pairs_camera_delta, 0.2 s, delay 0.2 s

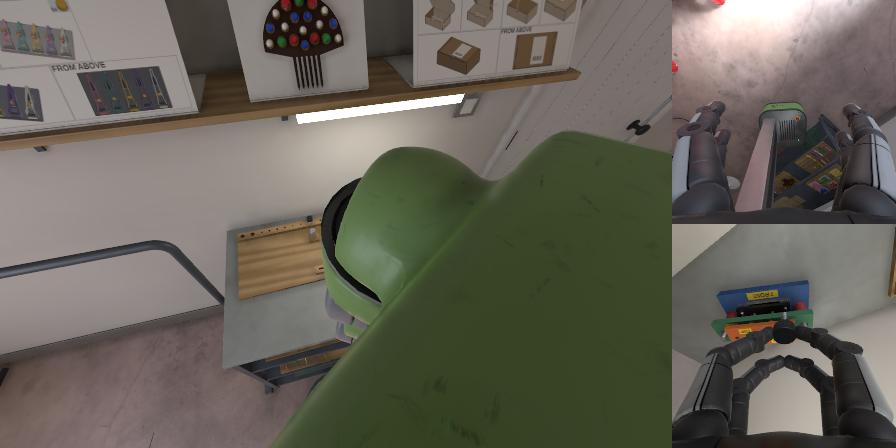R 202 -75 897, 7 32 94, -98 -17 13, 19, tips 18 -17 146, 18 19 147, -18 6 142, -18 -6 142. L -299 817 128, 0 62 79, -82 -45 36, 126, tips 18 74 147, 18 -74 147, -18 -74 147, -18 74 147. Base. Head -60 52. Camera 1666, 0 -62 -78

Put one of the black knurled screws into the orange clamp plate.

R: position x=+85 y=-36 z=+19 rotation rx=+0.0 ry=-2.6 rz=-3.7 grip=-14 thumb thumb_x=+0 thumb_y=+15 thumb_z=-6 index index_x=+0 index_y=-21 index_z=-8 middle middle_x=+0 middle_y=-7 middle_z=-3 ring ring_x=+0 ring_y=+7 ring_z=-3 | L: position x=+0 y=-1 z=+0 rotation rx=-0.1 ry=+0.1 rz=+0.0 | base forward=+0 left=+0 turn_left=+0.0 | head pan=-0.1 tilt=+0.0
